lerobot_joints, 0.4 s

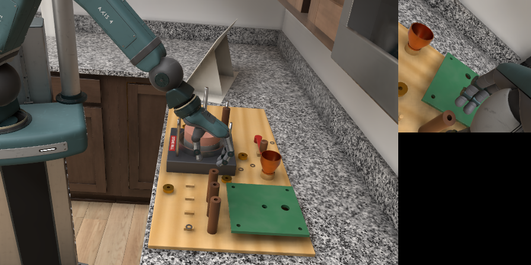R joints -61 20 115 8 0, 305 481 1058, 0 0 -100, 48 88 0, 34, tips 15 22 124, 24 71 125, 6 72 126. Torso joints 700. Base. Camera 1015 179 1556, -82 31 -49, 31 95 8
{"j1.pos": -61.4, "j2.pos": 19.6, "j3.pos": 115.4, "j4.pos": 7.9, "j5.pos": 0.2, "grip.pos": 36, "thumb_x.pos": 15.2, "thumb_y.pos": 22.3, "thumb_z.pos": 124.4, "index_x.pos": 23.9, "index_y.pos": 71.4, "index_z.pos": 125.4, "middle_x.pos": 6.3, "middle_y.pos": 71.8, "middle_z.pos": 125.6, "t1.pos": 699.9, "forward.pos": 0.0, "left.pos": 0.0, "turn_left.pos": 0.0}

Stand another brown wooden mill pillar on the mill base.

{"j1.pos": -61.3, "j2.pos": 25.0, "j3.pos": 113.5, "j4.pos": 4.4, "j5.pos": 0.1, "grip.pos": 36, "thumb_x.pos": 14.9, "thumb_y.pos": 21.9, "thumb_z.pos": 124.5, "index_x.pos": 23.8, "index_y.pos": 71.9, "index_z.pos": 125.3, "middle_x.pos": 6.2, "middle_y.pos": 72.6, "middle_z.pos": 125.6, "t1.pos": 699.9, "forward.pos": 0.0, "left.pos": 0.0, "turn_left.pos": 0.0}
